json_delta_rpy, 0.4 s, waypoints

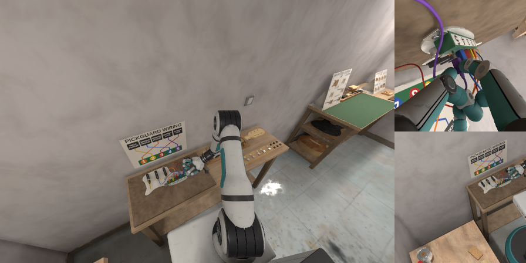R 513 42 915, 2 86 -52, -11 52 85, 38, tips 0 28 100, 9 -1 148, 16 21 108, -16 22 108, -13 -3 150. Base. Camera 20 154 1742, 69 -28 -67, -38 -93 0

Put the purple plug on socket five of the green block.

{"arm": {"position": {"x": -1.0, "y": 0.1, "z": -4.0}, "index": {"index_x": -14.1, "index_y": 1.4, "index_z": -7.9}, "middle": {"middle_x": 0.0, "middle_y": 0.1, "middle_z": 0.1}, "ring": {"ring_x": 0.0, "ring_y": 0.1, "ring_z": 0.1}, "little": {"little_x": 13.4, "little_y": 1.7, "little_z": -6.8}}, "base": {"forward": -0.1, "left": 0.1, "turn_left": 0.0}}
